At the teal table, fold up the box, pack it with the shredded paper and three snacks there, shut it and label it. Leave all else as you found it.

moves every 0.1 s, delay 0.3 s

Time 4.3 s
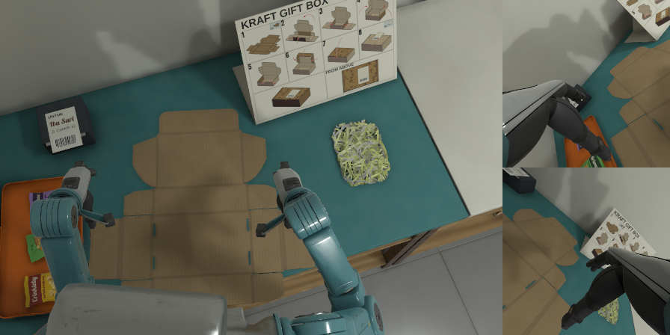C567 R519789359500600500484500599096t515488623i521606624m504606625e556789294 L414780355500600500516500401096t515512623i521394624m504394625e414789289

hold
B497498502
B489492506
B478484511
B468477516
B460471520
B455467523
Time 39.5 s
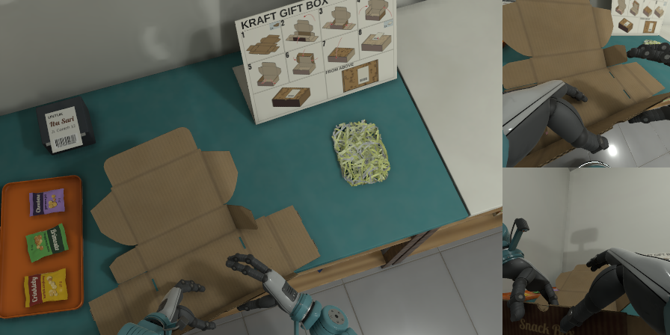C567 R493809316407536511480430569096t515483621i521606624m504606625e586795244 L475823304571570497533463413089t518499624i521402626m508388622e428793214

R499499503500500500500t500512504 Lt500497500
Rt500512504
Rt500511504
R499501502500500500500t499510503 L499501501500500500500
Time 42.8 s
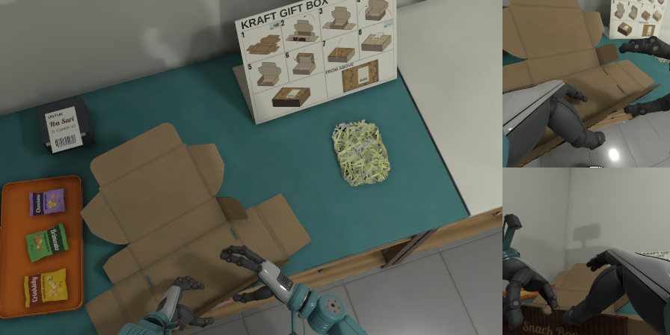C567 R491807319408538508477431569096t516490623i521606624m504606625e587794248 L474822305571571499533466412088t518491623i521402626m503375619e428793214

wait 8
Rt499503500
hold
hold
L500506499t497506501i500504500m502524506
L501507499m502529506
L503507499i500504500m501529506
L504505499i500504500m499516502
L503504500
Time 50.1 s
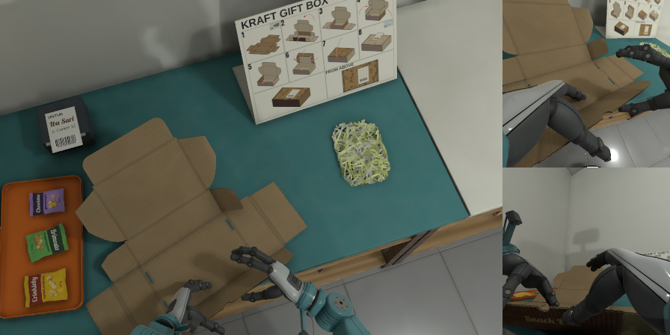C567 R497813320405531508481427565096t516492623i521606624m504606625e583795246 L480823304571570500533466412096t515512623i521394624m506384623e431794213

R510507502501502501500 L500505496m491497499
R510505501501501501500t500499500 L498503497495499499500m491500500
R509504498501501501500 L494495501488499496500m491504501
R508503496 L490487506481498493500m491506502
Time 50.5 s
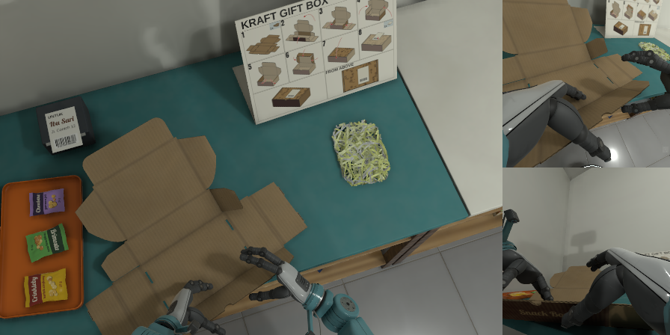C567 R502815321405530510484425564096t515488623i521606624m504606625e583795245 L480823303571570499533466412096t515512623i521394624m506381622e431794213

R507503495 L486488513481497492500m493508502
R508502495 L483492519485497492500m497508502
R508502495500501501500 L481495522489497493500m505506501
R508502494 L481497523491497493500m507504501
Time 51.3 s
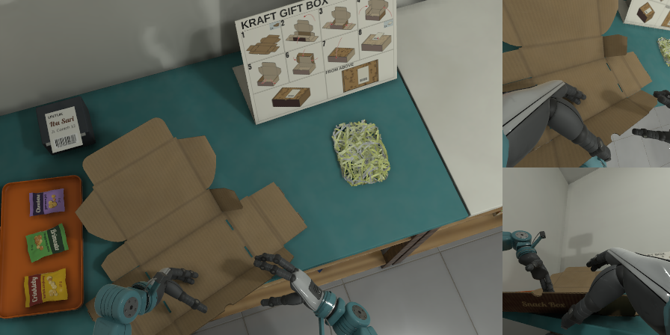C567 R509818317405528512486424564096t515488623i521606624m504606625e585794240 L468816315584551482528431433096t515512623i521394624m503393625e428789234

R504501497e501499497 L499506502
hold
hold
hold
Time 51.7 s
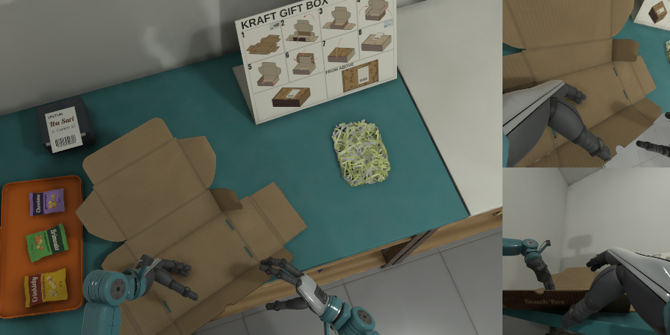C567 R512818315405527513487424564096t515488623i521606624m504606625e586794238 L466818318586548482526428436096t515512623i521394624m504393625e428787238

hold
hold
R500500499
R501499498 L500500499
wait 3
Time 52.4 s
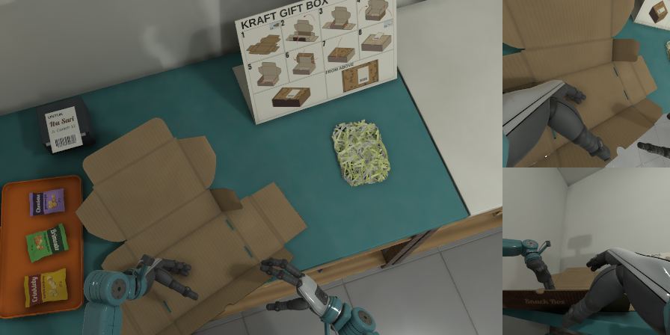C567 R512818315405527513487424564096t515488623i521606624m504606625e586794238 L466818318586548482527428435096t515512623i521394624m504393625e428787237

hold
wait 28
R498500499500499500500 L498499507502500501500
R497501499 L496498512503499501500
R496501499500499500500 L496501511502499501500
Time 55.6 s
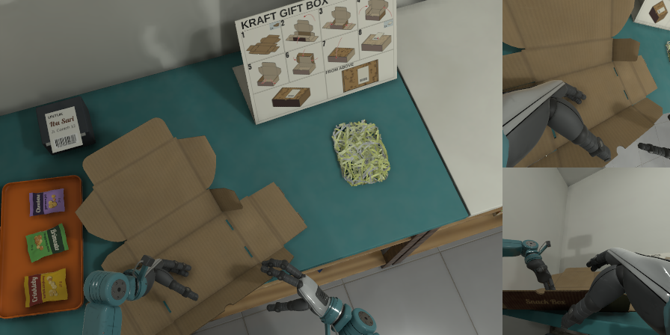C567 R512818315405527513487424564096t515488623i521606624m504606625e587794238 L466818317586548482527428435096t515512623i521394624m504393625e428787237

R496500499 L499505505
R496500499500499500500 L504505498
R496500499 L508502492
R496500499500499500500 L511502489
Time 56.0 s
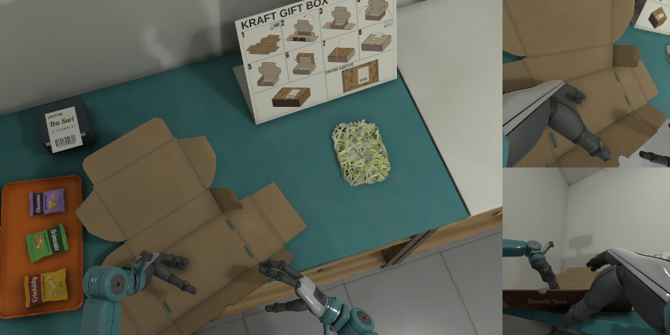C567 R510818314404527512486424563096t515488623i521606624m504606625e586794238 L464819321585550484528431433096t515512623i521394624m504395625e428786240

R496500499 L511502489
R496500499500499500500 L511502489m499498500
R496500499500498500500 L511501488
R497500499 L511501488
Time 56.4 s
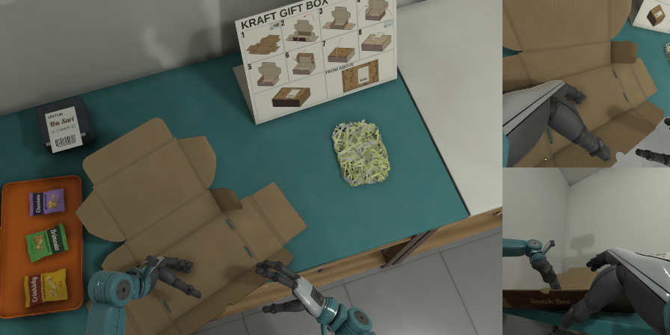C567 R508819314404527511486424563096t515488623i521606624m504606625e585794239 L468819318585550485529431433096t515512623i521394624m505395625e429788236

R497500499 L510502489
L507502493m498498500
hold
hold
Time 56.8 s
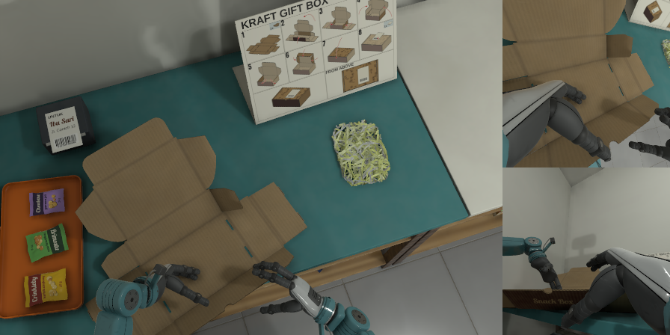C567 R507818313404527509485424563096t515488623i521606624m504606625e585794239 L473819314585550485529431433096t515512623i521394624m505394625e430790233

Lm498497500
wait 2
Lm498497500
L501505498
L501507498
L501509498
L502509498m497495500
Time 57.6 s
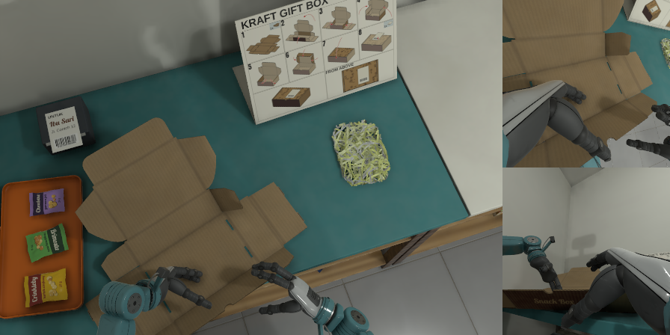C567 R507818313404527509485424563096t515488623i521606624m504606625e585794239 L473819314585550485529432433096t515512623i521394624m505395626e431790232

L502509497m497493499
L503510496m496491499
Lm496489498
L503509496m495487498
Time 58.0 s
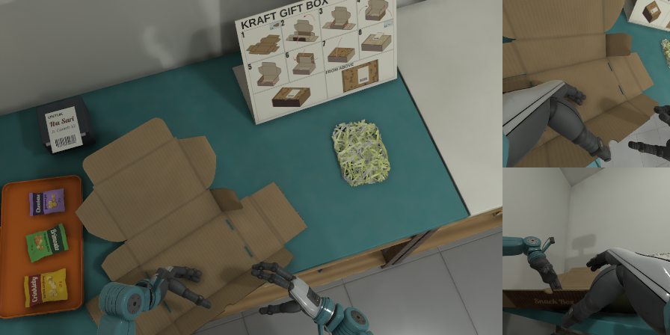C567 R507818313404527509484424563096t515488623i521606624m504606625e585794239 L472820314585551486529433432096t515512623i521394624m505399626e431790232

Lm495486498
Lm494485498
Lm494484497
L503511497m494483497
Lm493482497
L503511496m493480496
Lm493479496
Lm493478495
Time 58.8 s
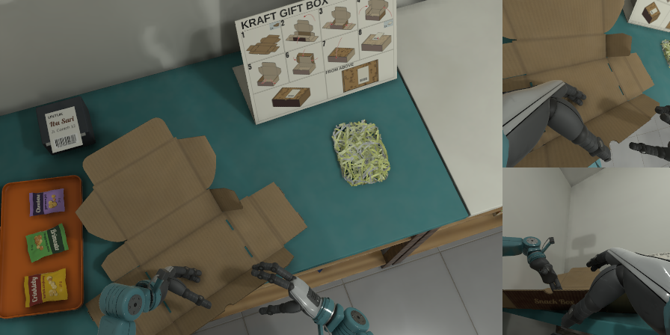C567 R507818313404527509485424563096t515488623i521606624m504606625e585794239 L472820314585552487530434431096t515512623i521394624m505400626e431790232

Lm492476495
Lm492475494
Lm492474494
Lm492474493
Lm492473493
Lm492472492
Lm491471492
Lm491470491
Lm491470491
Lm491469490
L501512497
Lm491468490
L501512497m491468489
hold
Lm492468489
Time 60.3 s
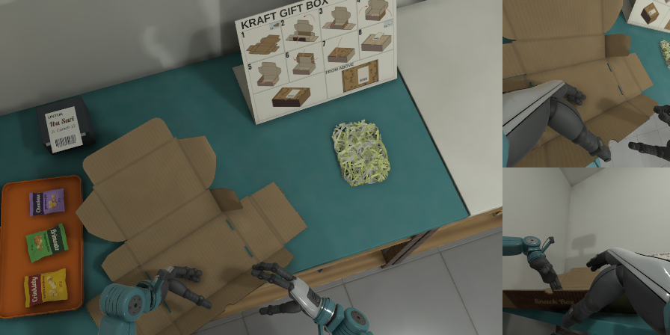C567 R507818313404527509485424563096t515488623i521606624m504606625e585794239 L473819314585551486529433431096t515512623i521394624m504397626e431790232

L501512497m492468488
Lm492467488
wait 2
L501511498m492467488
hold
L500512498
L500512498
R501490505497499497500 L499508496
R505471513493499493500e526492501 L496501492m492467487
R499463524491496488500e539488525 L493498487496500499500
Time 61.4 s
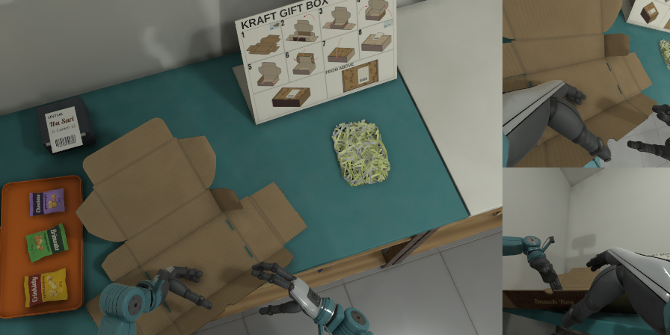C567 R507818313404527509485424563096t515488623i521606624m504606625e585794239 L473819314585551486529433431096t515512623i521394624m504396625e431790232

R483470536493491483500e541482565 L489500484496500499500m492474489
R471485543496489481500e528476591 L487504483m493483492
R468499544499489481500 L487506483495500500500m492491495
R474512538500492485500 L487505481m490495497
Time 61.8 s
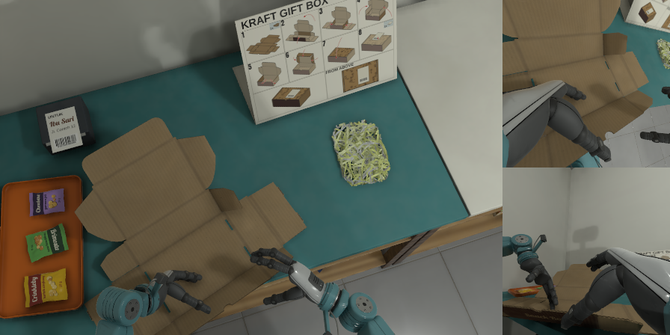C567 R503806324412547497464436568096t515488623i521606624m504606625e599790253 L471816309586549485527432432096t515512623i521394624m505375620e429791228

R482521527500496492500 L488505480495500500500m489500500
R487527518 L489504480m489503501
R490530515500500499500 L490504480495500499500m489507502
R492524511 L492504484m491510503
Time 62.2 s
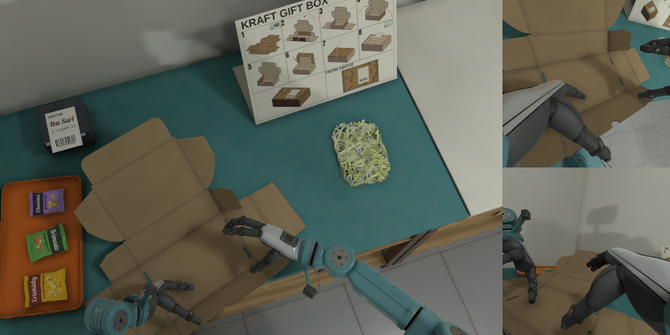C567 R494810337421561488447444564096t515488623i521606624m504606625e595783280 L467816303586549484527431432096t515512623i521394624m506374619e426791222

R496511505 Lm494510503
Lm496509503
Lm497508502
R500501500 Lm499506502
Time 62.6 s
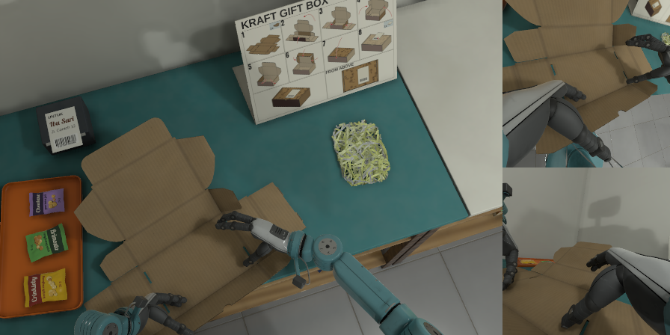C567 R491819341422561488447444564096t515488623i521606624m504606625e585786280 L464816297586548482526429434096t515512623i521394624m498386623e423791218

Lm504504501
Lm506501500
Lm507500500
hold
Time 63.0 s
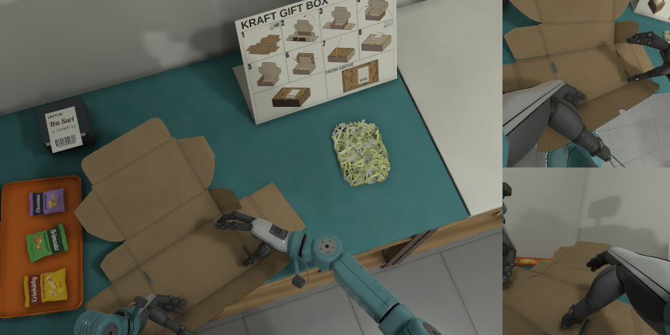C567 R491820341422562488447444564096t515488623i521606624m504606625e586786280 L464817297586548482526428435096t515512623i521394624m498394626e423791218

hold
hold
hold
hold
hold
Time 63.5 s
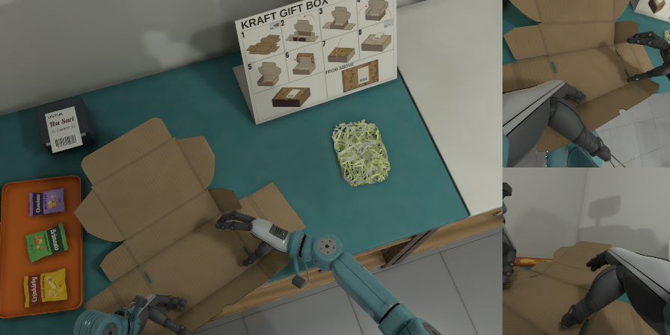C567 R491820341422562488447444564096t515488623i521606624m504606625e586786280 L464817297586548482526428435096t515512623i521394624m504394626e423791218

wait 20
R501503496 L501500497501499501500
R502505491 L502501495503499502500
R504504487 L502501493
R506502485 L502500493
R507500484 L502500493
R507500482e514499490 L502500492
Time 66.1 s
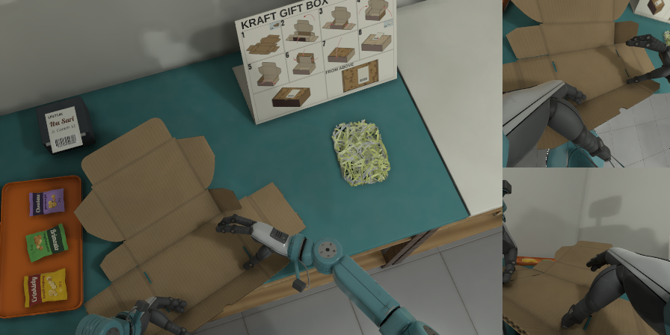C567 R492821337422562489447444564096t515488623i521606624m504606625e587787278 L465817295585550484528430434096t515512623i521394624m504394626e424791215

R507501482t500498499e514498490 L502500492
R507501483 L502501493
R507501483 L502501493
R507500483t499496499 L502500492
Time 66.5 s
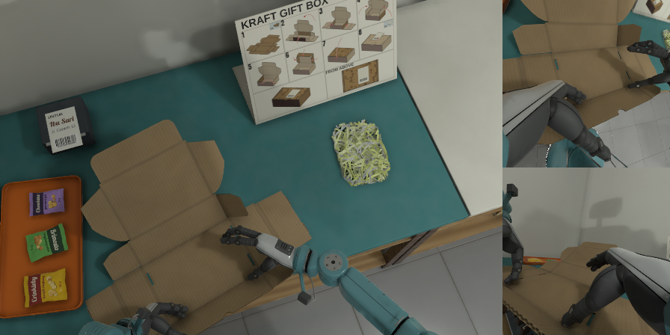C567 R495821331422562489447444564096t515490624i521606624m504606625e593787273 L466817292585550484528430434096t515512623i521394624m504394626e424792212

R507500483t499495498 L502500492
R507500483t499495498 L502500493
R506501483 L502501493
R506501484 L502501493
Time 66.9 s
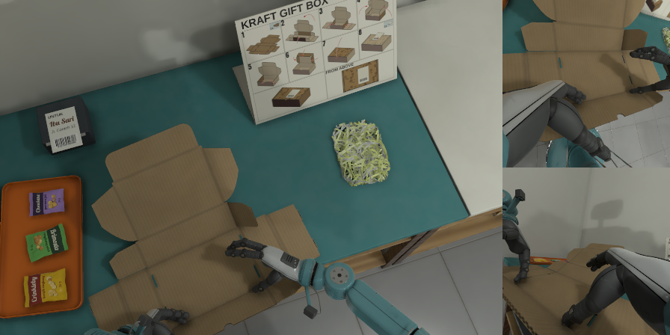C567 R498821324422562488447444564096t515489623i521606624m504606625e598787268 L467817289585550484528430434096t515512623i521394624m504394626e424792209

R504500490t499497499 L502500495
hold
Rt500499500
Rt500500501
